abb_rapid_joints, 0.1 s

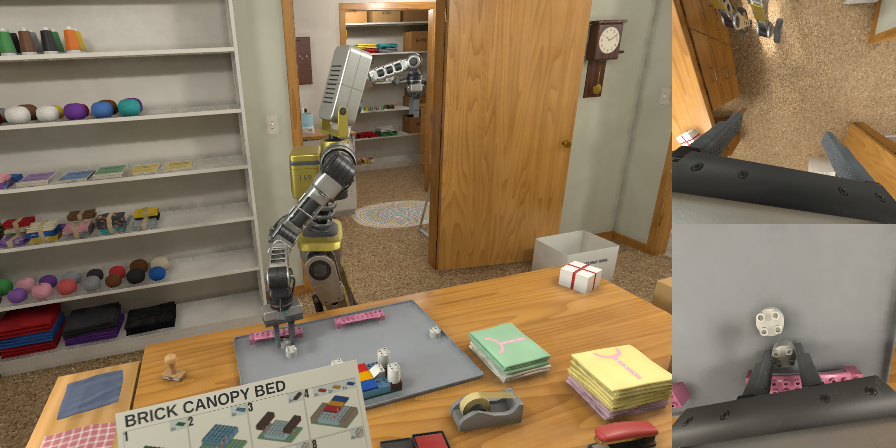R joints -42 -4 87 100 -138 92 -14, -131 -507 26, 0 0 -100, -94 -34 0, 31. L joints -14 138 35 80 136 -106 19, 385 337 567, 0 0 -100, 0 100 0, 110. Torso joints 469. Base. Camera 48 -1600 795, -1 94 -35, 100 -1 -4
T_ROB_R: MoveAbsJ [-42.1,-4.5,86.6,99.8,-138.0,91.6,-14.0], vmax, fine, tool0;
T_ROB_R: g_MoveTo 30.5;
T_ROB_L: MoveAbsJ [-14.4,138.3,34.7,80.4,135.6,-106.3,18.9], vmax, fine, tool0;
T_ROB_L: g_MoveTo 110.0;
Set_torso [469.2];
Set_base [0.0,0.0,0.0];

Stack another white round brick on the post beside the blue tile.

T_ROB_R: MoveAbsJ [-43.2,-4.1,87.5,102.1,-136.7,94.1,-12.8], vmax, fine, tool0;
T_ROB_R: g_MoveTo 22.5;
